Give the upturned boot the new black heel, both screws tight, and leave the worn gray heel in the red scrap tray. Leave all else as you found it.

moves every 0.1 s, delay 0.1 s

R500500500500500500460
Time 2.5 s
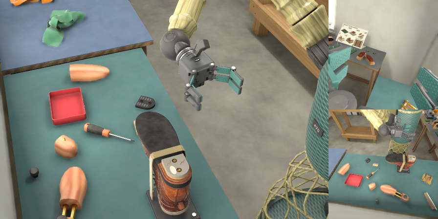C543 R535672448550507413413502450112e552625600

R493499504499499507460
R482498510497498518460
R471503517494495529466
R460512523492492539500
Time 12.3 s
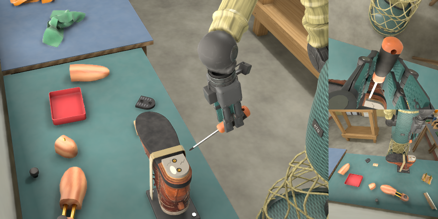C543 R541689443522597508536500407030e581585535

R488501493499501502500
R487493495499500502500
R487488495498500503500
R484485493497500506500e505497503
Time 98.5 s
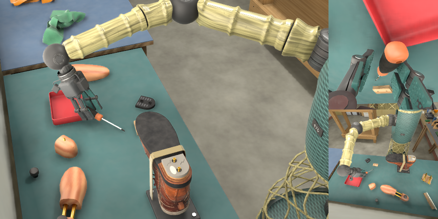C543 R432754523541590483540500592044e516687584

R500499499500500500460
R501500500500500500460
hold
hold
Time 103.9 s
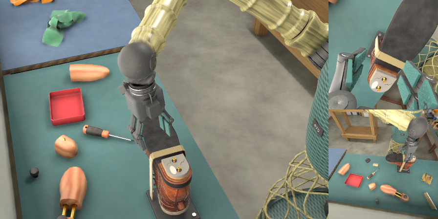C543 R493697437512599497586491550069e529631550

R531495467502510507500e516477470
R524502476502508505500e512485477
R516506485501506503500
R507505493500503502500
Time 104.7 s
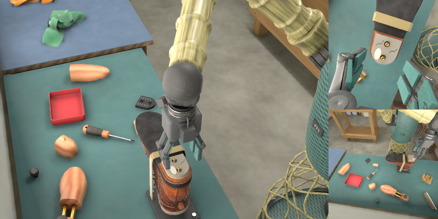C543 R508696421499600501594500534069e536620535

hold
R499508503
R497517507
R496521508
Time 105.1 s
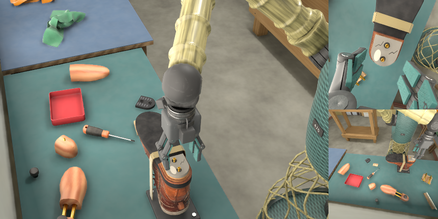C543 R508698421499600501594500534069e536620536

R497519508
R499515506e494508506
R499510504e495507505
R499505502e498503502
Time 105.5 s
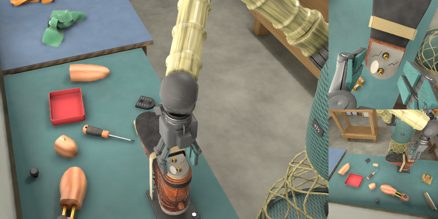C543 R507706425500600501594500534069e534623538

Re500500501
hold
R500500500
hold
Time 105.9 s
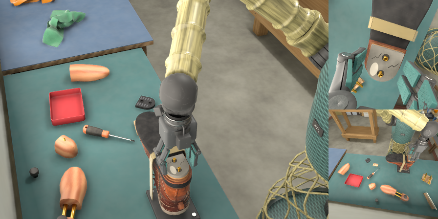C543 R506707425500600501594500534069e533624539

hold
R500500500500500500460
R500500500500500500460
R500500500500500500460
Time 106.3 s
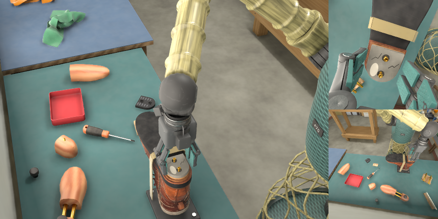C543 R506707425500600501594500534060e533624539

R501499500500500500460
R501499500500500500473
R500500500
hold
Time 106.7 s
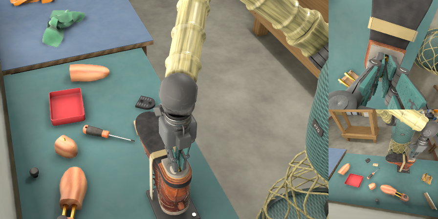C543 R506707425500600501594500534007e533624539

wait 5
R500501500
hold
hold
R500499500
R500498500
R500497500
R500497500
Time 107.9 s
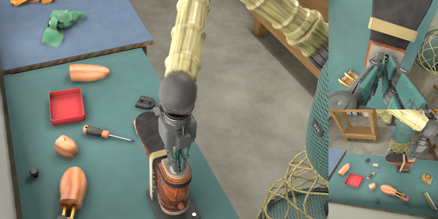C543 R506707425500600501594500534007e533624539

R500497500
hold
hold
hold
R500498500
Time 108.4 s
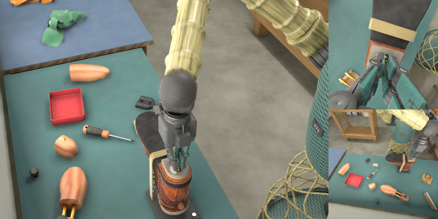C543 R506706425500600501594500534007e534623539

R500495500
R501493499
R502492501
R507491509
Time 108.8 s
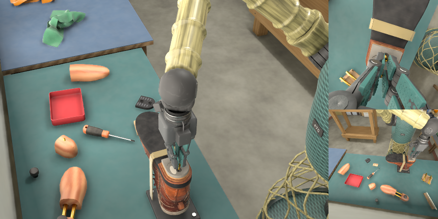C543 R506704425500600501594500534007e534623539

R513491521
R516495536e506494537
R515502547e506499548
R511509554500498499500e506503553
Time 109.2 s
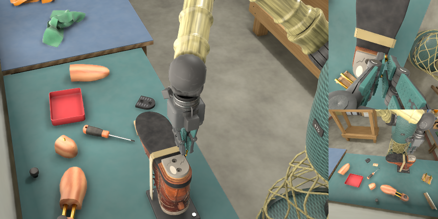C543 R512701437499600501594501534007e537620549

R508513558500495499500e506508555
R504515558501493499500e506512556
R501516558501491499500e507517554
R497518557501489500500e507520554
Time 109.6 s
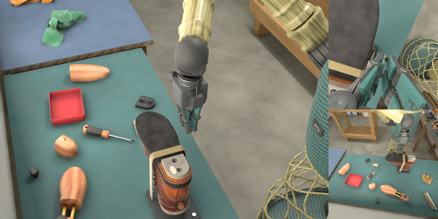C543 R515707462500600500591500542007e540623573

R495519557501488500500e508523554
R493519557501487500500e510525553
R491521556501486500500e512528551
R489521554500486500500e514529549
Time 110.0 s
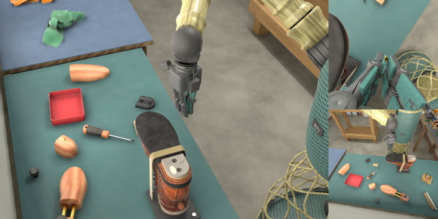C543 R513716487499600500582500558007e544633598

R487522553500486500500e514532546
R484522552501485500500e515531542
R482523552501485500500e516531539
R480523550501485500500e516531536
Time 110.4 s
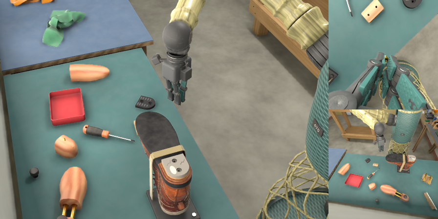C543 R507726511500600500567500575007e551647618

R477524549501484501500e516530532
R474526547501484501500e514528526
R472526544500485500500e512525521
R472525538500487500500e508521515
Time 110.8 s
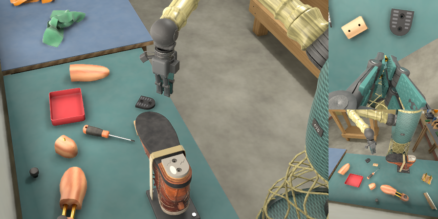C543 R497737533500600500547500588007e558661633

R473523530501489501500e503516509
R478520519501493501500
R483517511501496501500
R490509504500498501500
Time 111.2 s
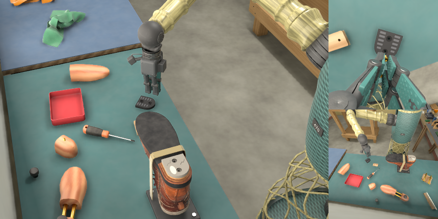C543 R487746544500600500535500594007e560668637

hold
R500499499
hold
hold
hold
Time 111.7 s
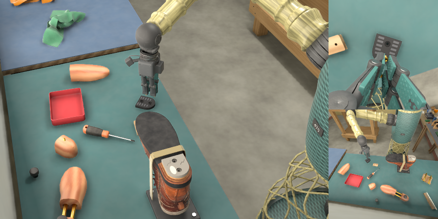C543 R485748545500600500533500594007e559669637

hold
R501498499
hold
R500499499
hold
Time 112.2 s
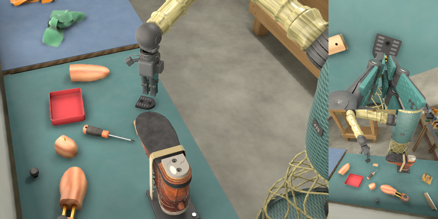C543 R485748545499600500533500594007e559669637

hold
hold
R495506500507500498500
R490512500513500496500
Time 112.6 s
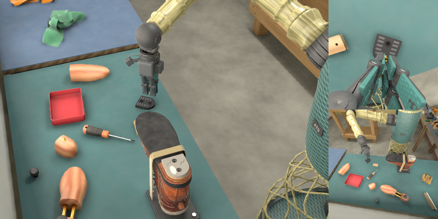C543 R485748545500600501533499594007e559669637

R488515499514501495500
R491515500511501496500
R496513501506500498500
R499511501503500500500e494504495
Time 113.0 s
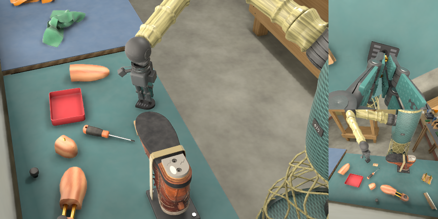C543 R480755546507598519533480592007e548663625

R500505500
hold
hold
hold
R501503499
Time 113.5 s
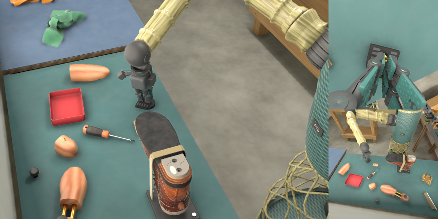C543 R480757546507598520533479592007e547664624

R501505499
R501504499
R500503499
hold
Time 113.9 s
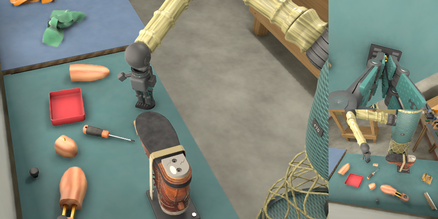C543 R480759545507598520533479592007e546665624

R499501498
R499500497
R500500497499500500500
R501500500494500502500
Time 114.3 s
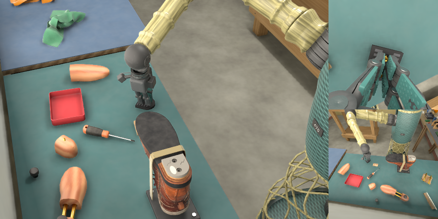C543 R480759545507598520533479592007e546665623

R502500503489500504500
R502500505487500505500
R501500504488500504500
R501500502492500502500
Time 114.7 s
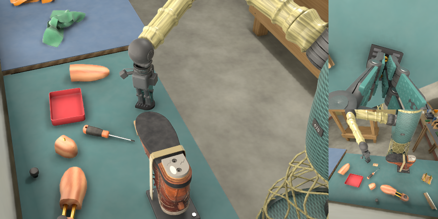C543 R480759546502600507534493594007e552669631

hold
hold
hold
hold
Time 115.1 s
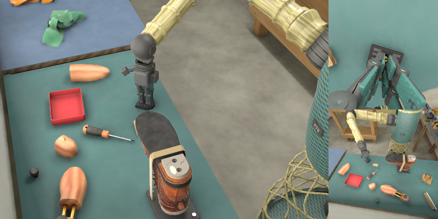C543 R480760546500600500534500594007e556671635

hold
hold
R501500500
hold
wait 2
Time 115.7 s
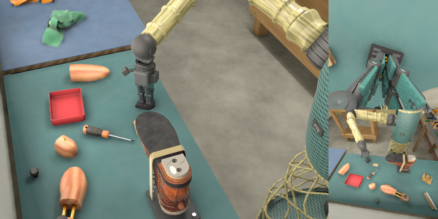C543 R481760547500600500534500594007e556671635

R500499500500500500540
R500499500500500500540
R500500500500500500540
R500500499500500500540
R500500499500500500532
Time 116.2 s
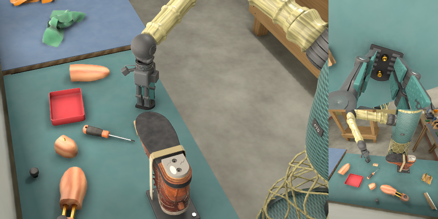C543 R480760547500600500534500594048e556671635

hold
hold
hold
hold
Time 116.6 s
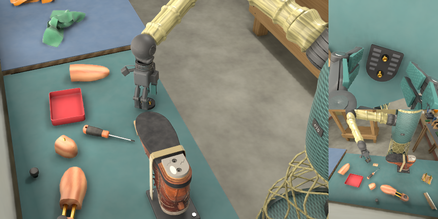C543 R480760547500600500534500594080e556671635

hold
hold
hold
hold
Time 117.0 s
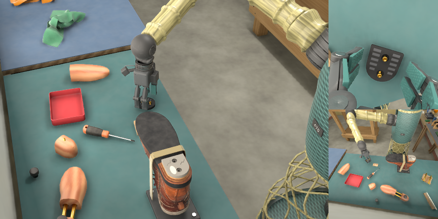C543 R480760547500600500534500594080e556671635

hold
hold
hold
hold
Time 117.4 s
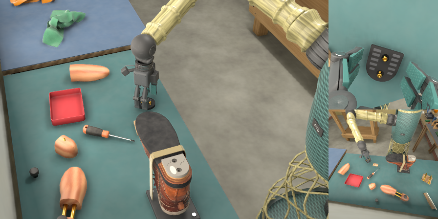C543 R480760547500600500534500594080e556671635

hold
hold
hold
R501494500500500500508
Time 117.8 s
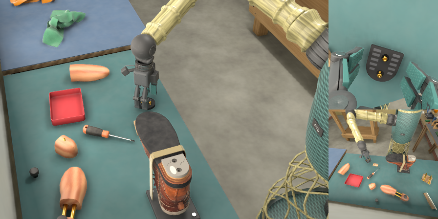C543 R480760547500600500534500594080e556671635

R502489499500500501500
R508483495500498502500e506499505
R516479490499495503500
R524475481498490506500
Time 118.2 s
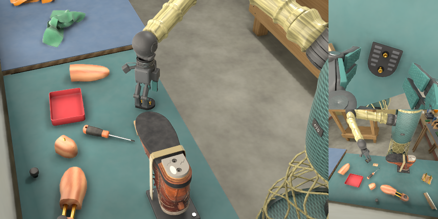C543 R481757546499600500534501594088e557671636

R529471471498486509500
R530468464498485510500e507491502
R528468460498484511500e502489497
R526470457499484511500e497485492
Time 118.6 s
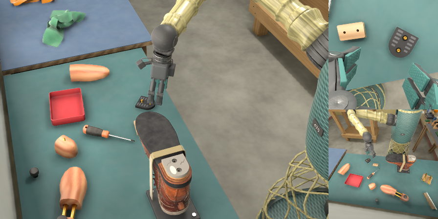C543 R493743534486599496514506599088e562668639

R524470455500485510500e492480487
R522471454500485510500
R521471453500486510500
R519471452500488509500e485471471
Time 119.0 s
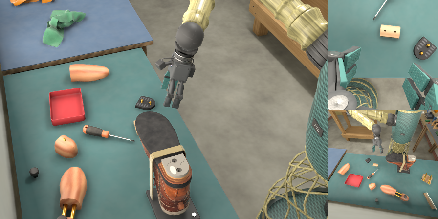C543 R504730515471595491489507599088e559659633

R517472450500489508500e483471467
R514473449501491507500e482469462
R513473449501492506500e483468458
R512474448501494505500e484468455
